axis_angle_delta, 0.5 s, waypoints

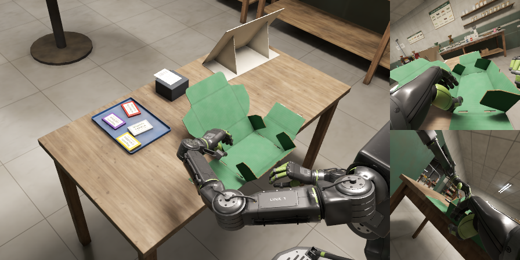R 328 71 830, 60 41 -68, 58 37 73, 13, tips 16 31 123, 23 59 124, 6 59 124, -10 40 66, -22 39 59. L 522 134 908, -19 -53 -83, -32 83 -46, 29, tips 15 -25 125, 21 -69 126, 4 -69 125, -12 -70 121, -28 -72 109. Base. Camera -57 936 1921, 50 -53 -69, -70 -71 5

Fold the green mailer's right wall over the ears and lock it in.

right position: 0.0 0.5 -0.3; rotation: -0.79 -0.50 0.36 1.8; gripper: 1.5; thumb: -0.1 0.0 0.1; index: 0.0 0.3 0.1; middle: 0.0 0.3 0.1; ring: 0.0 0.0 0.0; little: 0.0 0.0 0.0
left position: -0.1 -0.1 0.0; rotation: 0.92 0.20 -0.32 0.3; gripper: 3.0; thumb: 0.0 0.0 0.0; middle: 0.0 0.0 0.0; ring: 0.0 -0.1 0.0; little: 0.0 -0.1 0.0
base: 0.0 0.0 0.0
